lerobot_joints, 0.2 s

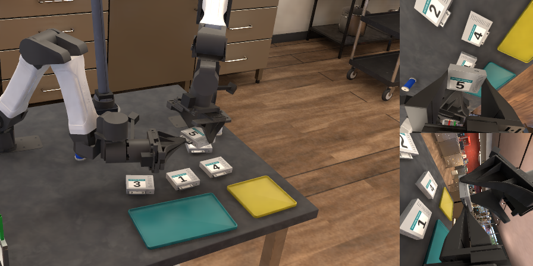R joints 38 29 132 -72 52 90, 342 94 124, 25 97 1, 0 -1 100, 2. L joints 29 9 92 72 82 -45, 337 155 132, 5 -18 -98, 96 27 0, 69. Camera 1405 -461 857, -75 43 -51, 44 89 11
{"right_j1.pos": 37.7, "right_j2.pos": 29.3, "right_j3.pos": 132.5, "right_j4.pos": -72.3, "right_j5.pos": 52.2, "right_j6.pos": 90.4, "right_grip.pos": 3, "left_j1.pos": 29.1, "left_j2.pos": 8.7, "left_j3.pos": 91.5, "left_j4.pos": 72.4, "left_j5.pos": 82.5, "left_j6.pos": -44.8, "left_grip.pos": 92}

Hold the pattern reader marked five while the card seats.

{"right_j1.pos": 37.7, "right_j2.pos": 29.1, "right_j3.pos": 132.3, "right_j4.pos": -71.8, "right_j5.pos": 52.3, "right_j6.pos": 90.2, "right_grip.pos": 0, "left_j1.pos": 29.1, "left_j2.pos": 8.7, "left_j3.pos": 91.5, "left_j4.pos": 72.4, "left_j5.pos": 82.7, "left_j6.pos": -44.8, "left_grip.pos": 86}
